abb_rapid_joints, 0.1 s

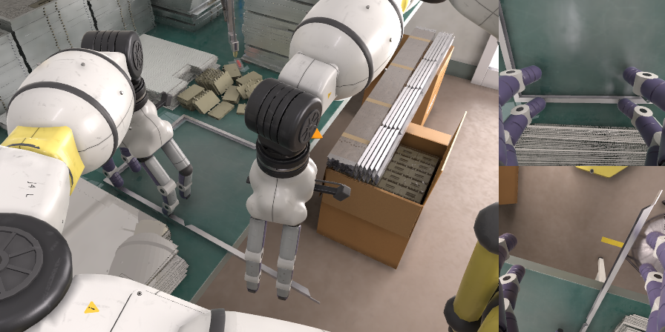R joints 116 -8 -99 94 -68 83 158, 479 181 789, 5 -9 -99, -49 87 -10, 202, tips 29 -117 235, 29 116 235, -29 116 235, -29 -116 235. L joints 111 34 -108 85 -73 85 -121, 793 286 784, 0 0 -100, -98 -20 0, 130, tips 29 78 235, 29 -77 235, -29 -78 235, -29 78 235. Torso joints 393. Camera 162 572 1488, 51 -49 -71, -71 -70 -2
T_ROB_R: MoveAbsJ [116.4,-7.6,-98.8,94.0,-67.9,82.7,158.0], vmax, fine, tool0;
T_ROB_R: g_MoveTo 201.7;
T_ROB_R: Set_thumb [29.5,-116.6,234.6];
T_ROB_R: Set_index [29.5,116.4,234.7];
T_ROB_R: Set_middle [-29.5,116.4,234.7];
T_ROB_R: Set_ring [-29.5,-116.4,234.7];
T_ROB_L: MoveAbsJ [111.4,33.8,-107.6,84.6,-73.2,85.3,-120.9], vmax, fine, tool0;
T_ROB_L: g_MoveTo 130.0;
T_ROB_L: Set_thumb [29.5,78.1,235.0];
T_ROB_L: Set_index [29.5,-77.5,234.8];
T_ROB_L: Set_middle [-29.5,-77.6,234.8];
T_ROB_L: Set_ring [-29.5,77.7,234.6];
Set_torso [392.9];

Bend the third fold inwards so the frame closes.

T_ROB_R: MoveAbsJ [116.2,-7.7,-99.1,94.1,-68.3,82.3,158.1], vmax, fine, tool0;
T_ROB_R: Set_thumb [29.5,-116.6,234.7];
T_ROB_R: Set_index [29.5,116.3,234.7];
T_ROB_R: Set_middle [-29.5,116.3,234.7];
T_ROB_R: Set_ring [-29.5,-116.3,234.7];
T_ROB_L: MoveAbsJ [111.1,33.9,-107.7,84.7,-73.5,84.9,-120.9], vmax, fine, tool0;
T_ROB_L: g_MoveTo 130.4;
T_ROB_L: Set_thumb [29.5,77.9,235.1];
T_ROB_L: Set_index [29.5,-77.9,234.8];
T_ROB_L: Set_middle [-29.5,-77.9,234.8];
T_ROB_L: Set_ring [-29.5,78.0,234.8];
